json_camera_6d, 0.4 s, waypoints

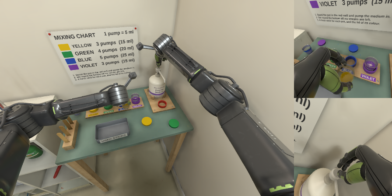R 69 -199 702, 2 53 85, 15 -84 53, 3, tips 15 38 124, 23 56 126, 6 55 125, -10 41 66, -22 39 60. L -124 13 641, 28 39 88, 81 40 -43, 43, tips 15 -11 124, 23 -70 126, 6 -69 126, -10 -43 56, -22 -42 51. Base. Head 0 43. Camera 577, 0 -73 -68
{"right": {"position": [0.069, -0.199, 0.702], "rotation": [-0.989, -0.113, 0.097, 0.148, -0.838, 0.525], "gripper": 0.003, "thumb": [0.015, 0.038, 0.124], "index": [0.023, 0.056, 0.126], "middle": [0.006, 0.055, 0.125], "ring": [-0.010, 0.041, 0.066], "little": [-0.022, 0.039, 0.060]}, "left": {"position": [-0.124, 0.013, 0.641], "rotation": [0.518, -0.831, 0.202, 0.810, 0.399, -0.430], "gripper": 0.043, "thumb": [0.015, -0.011, 0.124], "index": [0.023, -0.070, 0.126], "middle": [0.006, -0.069, 0.126], "ring": [-0.010, -0.043, 0.056], "little": [-0.022, -0.042, 0.051]}, "base": [0.000, 0.000, 0.000], "head": [0.001, 0.750]}

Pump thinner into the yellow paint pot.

{"right": {"position": [0.070, -0.199, 0.702], "rotation": [-0.989, -0.115, 0.095, 0.148, -0.838, 0.526], "gripper": 0.003, "thumb": [0.015, 0.038, 0.124], "index": [0.024, 0.056, 0.125], "middle": [0.006, 0.056, 0.125], "ring": [-0.010, 0.040, 0.066], "little": [-0.021, 0.039, 0.059]}, "left": {"position": [-0.030, 0.003, 0.684], "rotation": [0.586, -0.793, 0.165, 0.748, 0.452, -0.486], "gripper": 0.029, "thumb": [0.015, -0.025, 0.123], "index": [0.023, -0.063, 0.124], "middle": [0.007, -0.062, 0.124], "ring": [-0.010, -0.043, 0.055], "little": [-0.021, -0.041, 0.051]}, "base": [0.000, 0.000, 0.000], "head": [0.001, 0.750]}
